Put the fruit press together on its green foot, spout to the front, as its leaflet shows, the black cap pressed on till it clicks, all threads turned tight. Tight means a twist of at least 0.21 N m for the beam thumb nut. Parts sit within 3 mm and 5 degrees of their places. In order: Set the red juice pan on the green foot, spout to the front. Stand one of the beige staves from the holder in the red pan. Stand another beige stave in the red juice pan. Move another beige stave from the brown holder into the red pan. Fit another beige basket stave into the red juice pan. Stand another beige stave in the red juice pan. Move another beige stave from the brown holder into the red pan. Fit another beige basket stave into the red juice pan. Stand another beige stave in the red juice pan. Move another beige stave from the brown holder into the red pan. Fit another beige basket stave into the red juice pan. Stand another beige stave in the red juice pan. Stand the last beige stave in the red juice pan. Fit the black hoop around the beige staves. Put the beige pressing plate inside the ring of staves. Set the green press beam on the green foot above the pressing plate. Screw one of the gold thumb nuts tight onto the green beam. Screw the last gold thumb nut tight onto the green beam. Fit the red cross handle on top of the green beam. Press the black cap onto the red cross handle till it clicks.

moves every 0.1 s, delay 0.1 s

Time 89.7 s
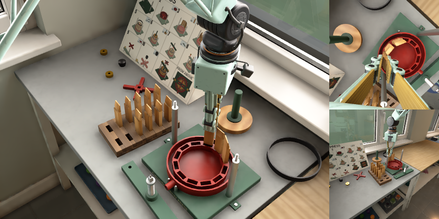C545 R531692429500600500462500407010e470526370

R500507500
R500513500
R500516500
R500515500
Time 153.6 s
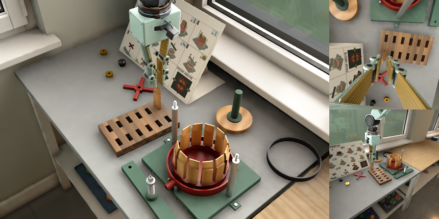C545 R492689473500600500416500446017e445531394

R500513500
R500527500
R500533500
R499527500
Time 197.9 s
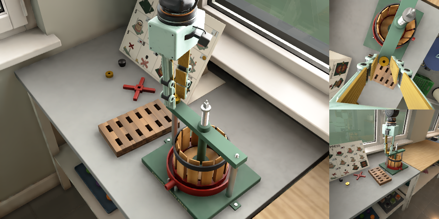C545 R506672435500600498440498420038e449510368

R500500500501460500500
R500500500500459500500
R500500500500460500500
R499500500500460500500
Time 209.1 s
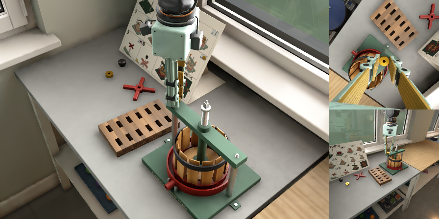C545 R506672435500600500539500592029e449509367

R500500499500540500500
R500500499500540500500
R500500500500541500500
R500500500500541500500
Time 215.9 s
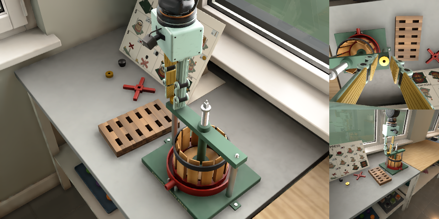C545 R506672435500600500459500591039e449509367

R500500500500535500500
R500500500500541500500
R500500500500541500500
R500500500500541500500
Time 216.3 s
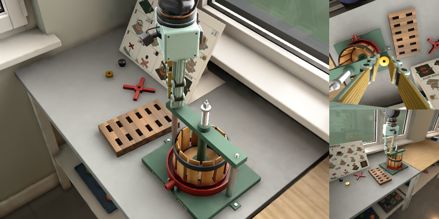C545 R506672435500600500488500599028e449509367

R500500500500541500500
R500500500500540500500
R500500500500540500500
R500500500500540500500
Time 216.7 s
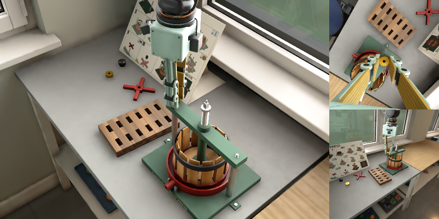C545 R506672435500600500540500591028e449509367

R500500500500541500500
R500500500500541500500
R500500500500540500500
R500500500500540500500
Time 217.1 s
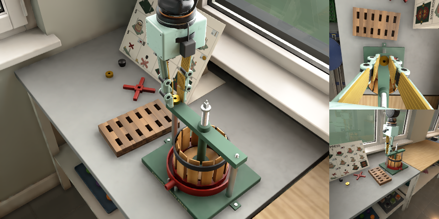C545 R506672435500600500589500545028e449509367

R500500500500540500500
R500500500500540500500
R500500500500541500500
R500500500500541500500
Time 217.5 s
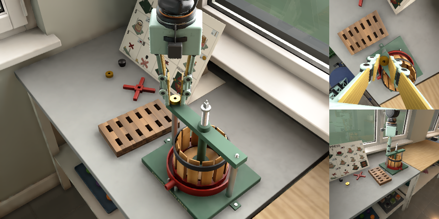C545 R506672435500600500599500486028e449509367

R500500500500540500500
R500500500500540500500
R500500500500541500500
R500500500500541500500
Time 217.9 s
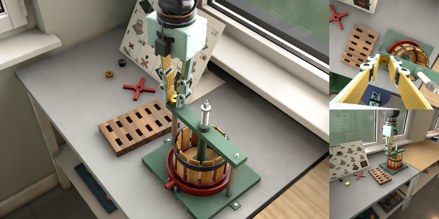C545 R506672435500600500578500438028e449510367

R500500500500540500500
R500500500500540500500
R500500500500540500500
R500500500500540500500
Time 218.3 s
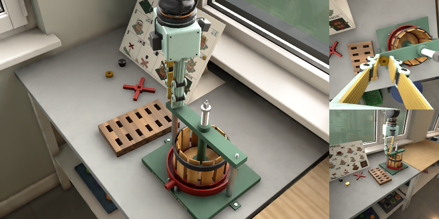C545 R506672435500600500520500402028e449510367

R500500500500540500500
R500500500500541500500
R500500500500541500500
R500500500500540500500
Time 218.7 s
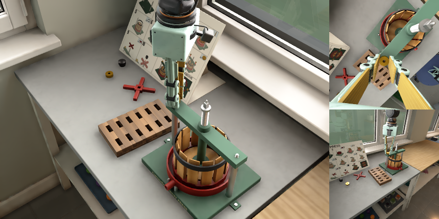C545 R506672435500600500461500408028e449510367

R500500500500540500500
R500500500500540500500
R500500500500540500500
R500500500500541500500
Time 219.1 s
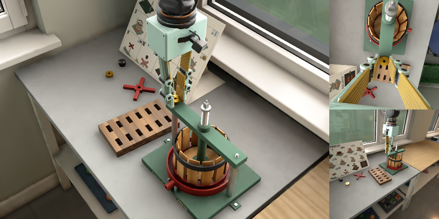C545 R506672435500600500415500447028e449510367

R500500500500541500500
R500500500500540500500
R500500500500540500500
R500500500500539500500
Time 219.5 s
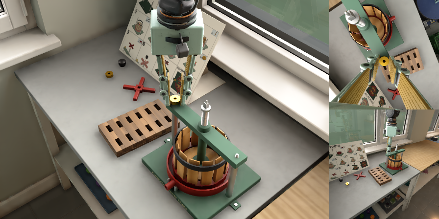C545 R506672435500600500400500505028e449510367

R500500500500525500500
R500500500500509500500
hold
hold
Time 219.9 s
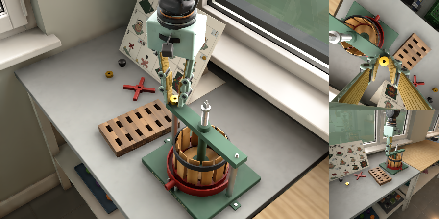C545 R506672435500600500409500542028e449510367

R500500500500483500510
R500500500500466500500
R500500500500459500500
R500500500500459500500
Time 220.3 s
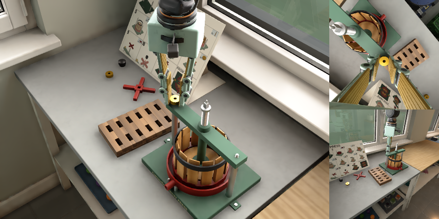C545 R506672435500600500402500519028e449510367

R500500500500460500500
R500500500500460500500
R500500500500460500500
R500500500500460500500
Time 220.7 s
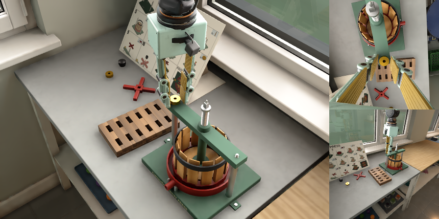C545 R506672435500600500409500459038e449510367

R500500500500460500500
R500500500500459500500
R500500500500459500500
R500500500500460500500
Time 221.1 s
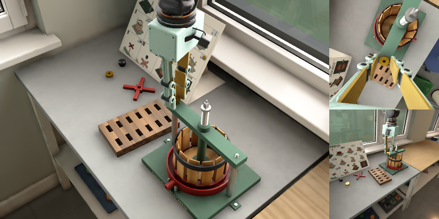C545 R506672435500600500443500418038e449510367

R500500499500460500500
R500500499500460500500
R500500500500460500500
R500500500500460500500
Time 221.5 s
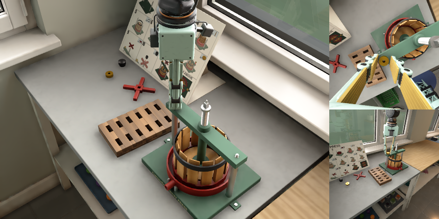C545 R506672435500600500508500400038e449509367

R500500500500459500500
R500500500500459500500
R500500500500460500500
R500500500500460500500
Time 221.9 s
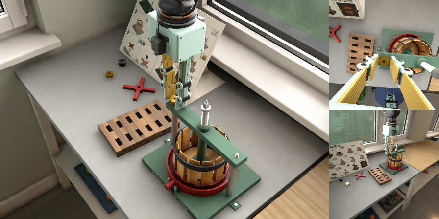C545 R506672435500600500564500423038e449509367

R500500500500460500500
R500500500500460500500
R500500500500460500500
R500500500500460500500
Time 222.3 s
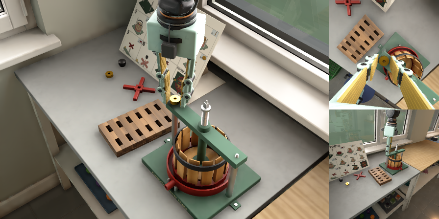C545 R506672435500600500596500473038e449510367

R500500500500460500500
R500500500500459500500
R500500500500459500500
R500500500500460500500
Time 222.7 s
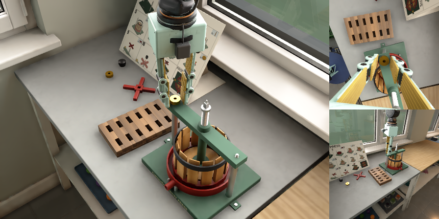C545 R506672435500600500594500534038e449510367

R500500500500460500500
R500500500500460500500
R500500500500460500500
R500500500500460500500
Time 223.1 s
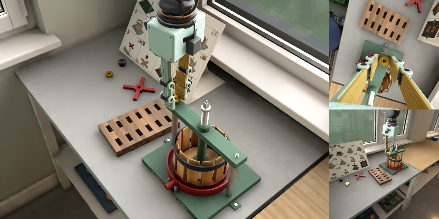C545 R506672435500600500558500581038e449510367

R500500500500460500500
R500500500500459500500
R500500500500459500500
R500500500500460500500
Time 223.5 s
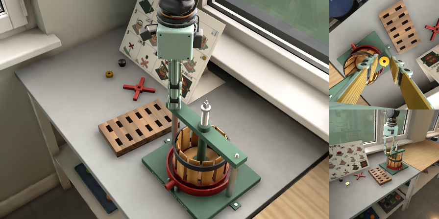C545 R506672435500600500501500600038e449510367

R500500500500460500500
R500500500500473500480
R500500500501504500500
R500500500500530500500
